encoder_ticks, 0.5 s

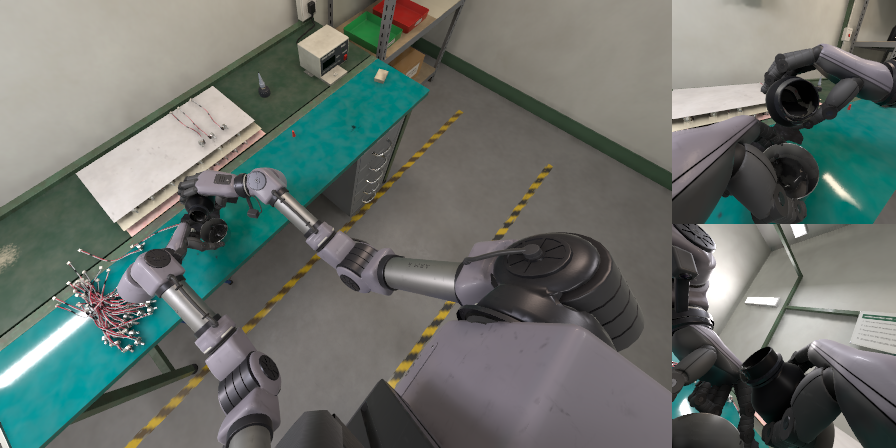R joints 28 -11 78 57 -49 -52, 679 5 142, 42 61 -67, 57 40 72, 58, tips 15 9 124, 24 81 125, 5 83 125, -14 83 122, -36 83 110. L joints 30 -10 76 31 -74 1, 617 36 73, -17 -61 -78, -96 26 0, 69, tips 15 -9 124, 25 -95 126, 5 -90 125, -12 -43 56, -28 -40 50. Torso joints 413. Base. Camera 198 -41 740, 25 -27 -93, -73 -68 0
2369,1924,2936,2692,1488,1459,58,15,9,124,24,81,125,5,83,125,-14,83,122,-36,83,110,2387,1934,2918,2406,1209,2057,69,15,-9,124,25,-95,126,5,-90,125,-12,-43,56,-28,-40,50,413,0,0,2048

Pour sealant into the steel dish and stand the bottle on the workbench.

2394,1940,2934,2636,1429,1737,43,16,33,121,23,69,124,5,75,124,-14,79,121,-35,83,110,2387,1934,2918,2406,1209,2057,54,16,-29,122,28,-91,126,3,-74,123,-12,-42,56,-27,-40,51,413,0,0,2048
